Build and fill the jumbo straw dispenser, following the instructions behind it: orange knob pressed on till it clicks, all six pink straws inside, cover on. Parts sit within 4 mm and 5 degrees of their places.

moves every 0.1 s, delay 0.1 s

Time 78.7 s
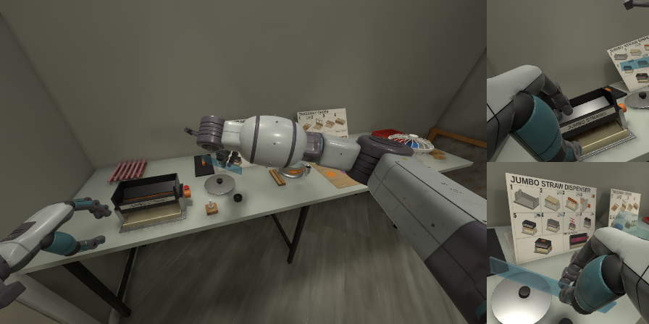C533 R476594396483597519547491588000t522549652i531566654m505567654e585557343 L405594320516582555522551417046t521476653i530409655m506409654e402651195

R440499476500480501500e470500506
R440500476500480501500e469500506
R440501476500480501500e468501505
R440501476500480501500e466501504
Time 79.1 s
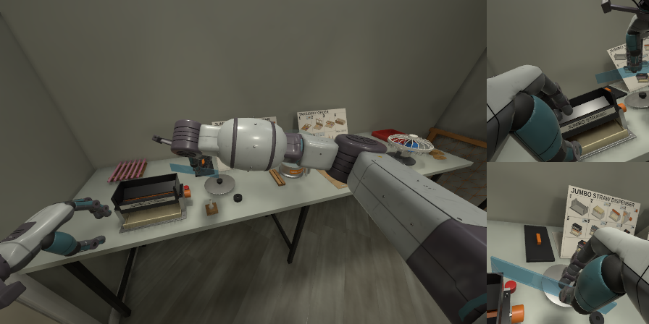C533 R450594385479597513520491598000t522549652i531566654m505567654e571557345 L405594320516582555522551417046t521476653i530409655m506409654e402651195

R440500476500480501500e465500503
R440501477500481501500e464501502
R443501479500482501500e465502500
R449502480500484501500e468503499
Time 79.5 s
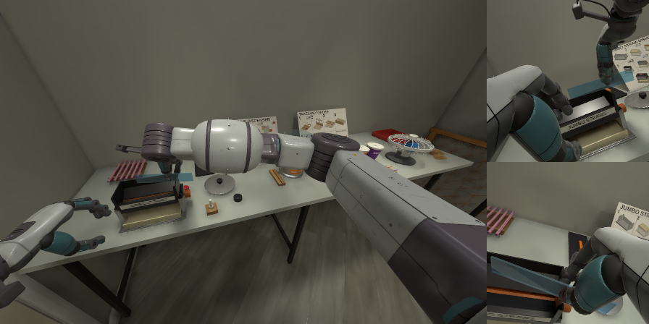C533 R428595376477597508496491599000t522549652i531566654m505567654e559556346 L405594320516582555522551417046t521476653i530409655m506409654e402651195

R461502485500488501500e476502499
R474502490500492501500e485503499
R488500496500496502500e494503499
Re500501500
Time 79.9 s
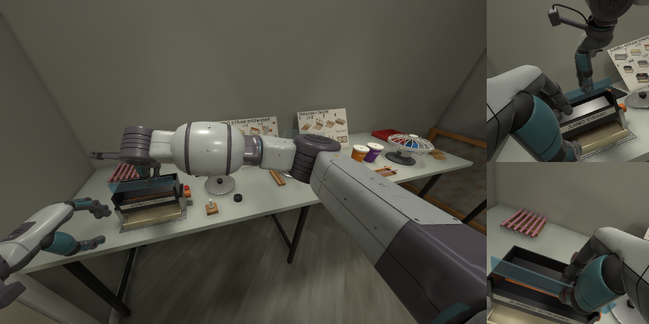C533 R413595370475597504479491597000t522549652i531566654m505567654e547557346 L405594320516582555522551417046t521476653i530409655m506409654e402651195

R501501501
hold
hold
R500506500500498502500
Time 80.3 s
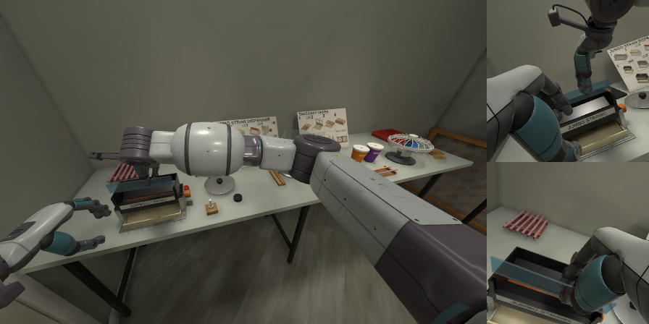C533 R413595370474597504480491597000t522549652i531566654m505567654e548557346 L405594320516582555522551417046t521476653i530409655m506409654e402651195

R500512500501498504500
R501513500501499504500
R500509500
R501506500500500500500
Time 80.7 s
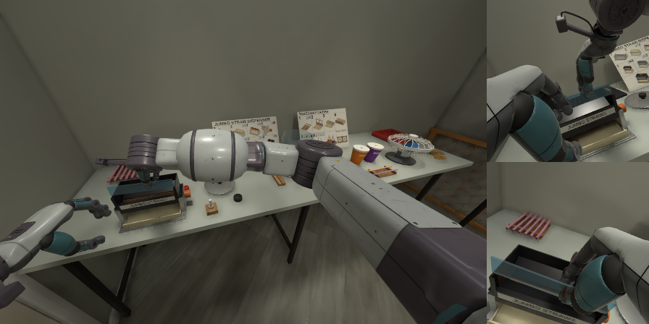C533 R412599370470595504478489597000t522549652i531566654m505567654e550561345 L405594320516582555522551417046t521476653i530409655m506409654e402651195

R501505500501500498500
R501504501
R500503500501500498500
R499502500500500497500
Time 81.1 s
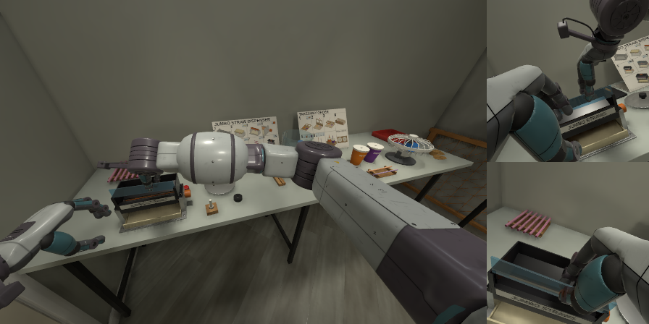C533 R413602370473596505478488597000t522549652i531566654m505567654e550562345 L405594320516582555522551417046t521476653i530409655m506409654e402651195

R498502500
R499501500500500499500
hold
hold
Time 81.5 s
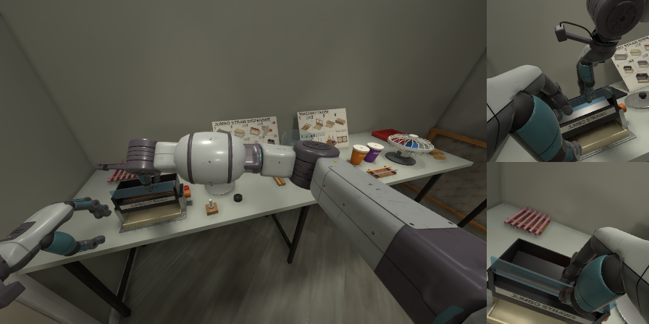C533 R413602370475597505477489597000t522549652i531566654m505567654e549562345 L405594320516582555522551417046t521476653i530409655m506409654e402651195

R500500500
R500501500
R499507499501500499500
R499513499502500499500e499503499
R499516499e500505499
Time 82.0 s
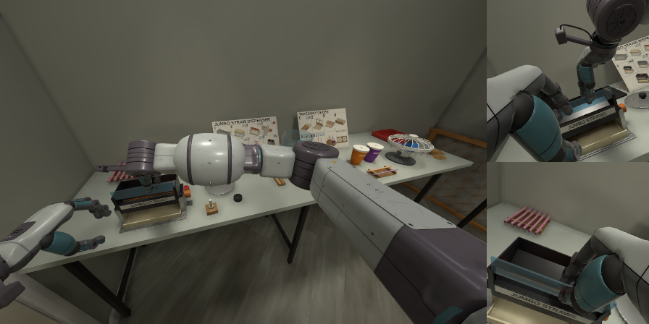C533 R412604370475597506477488597000t522549652i531566654m505567654e548562345 L405594320516582555522551417046t521476653i530409655m506409654e402651195

R500514500e501506499
R500512500
R500507500
hold
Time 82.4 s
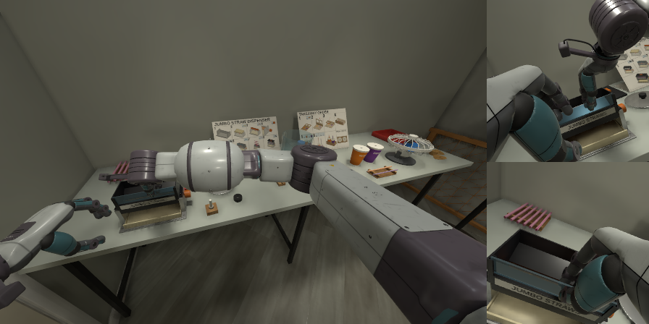C533 R412610370476597507477487597000t522549652i531566654m505567654e548564345 L405594320516582555522551417046t521476653i530409655m506409654e402651195

Rt504534484m502486493
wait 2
R500501500t502518493i499488495m501493496
Rt499500500i500500501m499500500
Rt500499500i500501500m499501500
hold
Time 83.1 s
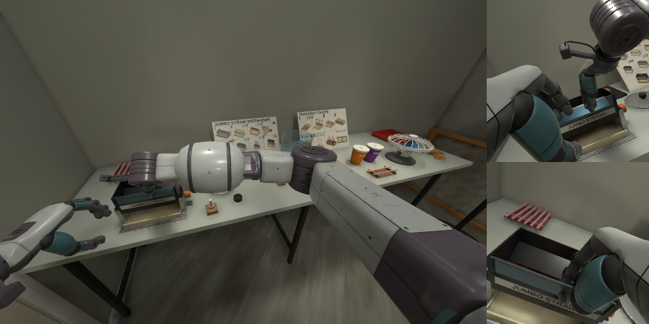C533 R412610370475597507477487597000t522548653i531568655m505568654e548565345 L405594320516582555522551417046t521476653i530409655m506409654e402651195

Rt500500499i500500499m500500499
R500498500t500499500i500501500m500501500
R500488500t500496500i500505500m500505500
R501476501500499500500t500493500i499508500m501508500
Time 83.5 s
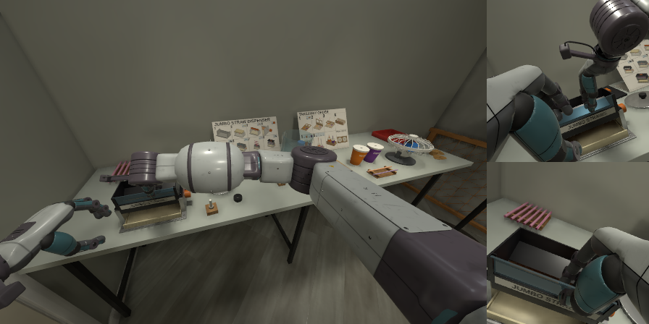C533 R412610370476597507477488597003t522546653i531569654m505570654e548564345 L405594320516582555522551417046t521476653i530409655m506409654e402651195

R504468504501496500500t500494500m501506500e508480504
R509467509502492500500i499503500e517478504
R519466519504484500500e534480503
R528468528505477500500e548481502
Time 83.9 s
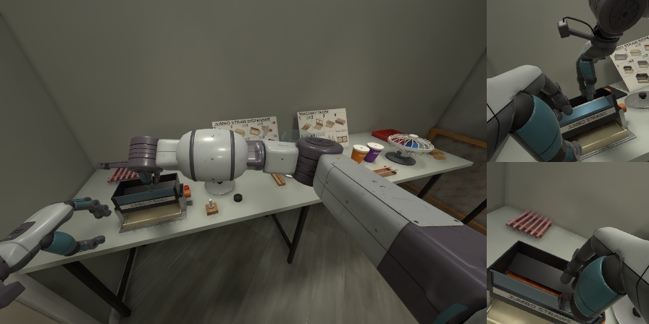C533 R414599372475597507472486595016t522540653i530576654m506576654e551558346 L405594320517582555522551417046t521476653i530409655m506409654e402651195

R534478534506473500500e554487499
R535488535507471500500e552493496
R534496535507471501500e547496494
R533502534506472501500e539492494
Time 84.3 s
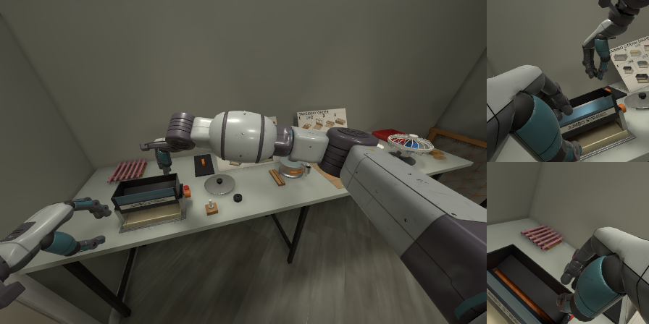C533 R428589386474596507435478573016t522540653i530576654m506576654e575552345 L405594320516582555522551417046t521476653i530409655m506409654e402651194

R530509531506474501500e529495495
R527513528506477501500
R525522526505480501500
R523534525505481501500
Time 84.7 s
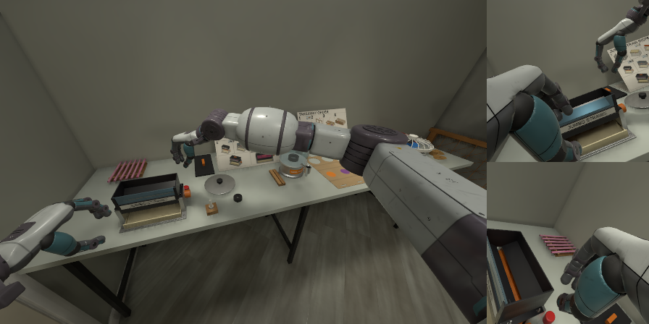C533 R440592398472596506414473543016t522540653i530576654m506576654e585553343 L405594320517582555522551417046t521476653i530409655m506409654e402651195

R522548523504482500500
R518552519504485500500e497539494
R514545514503488500500e494532495
R509533509502492500500e494523496
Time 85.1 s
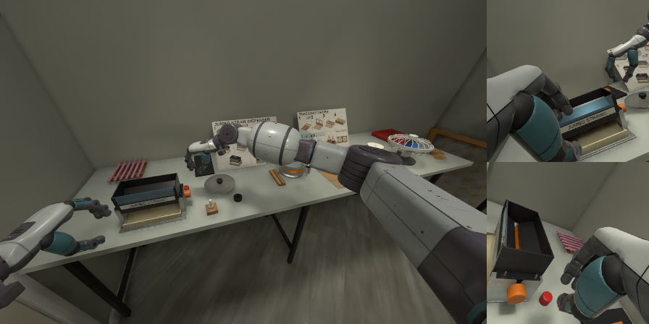C533 R448611407470595505407470520016t522540653i530576654m506576654e584568341 L405594320516582555522551417046t521476653i530409655m506409654e402651194

R505522505501495500500
R502510503
hold
hold
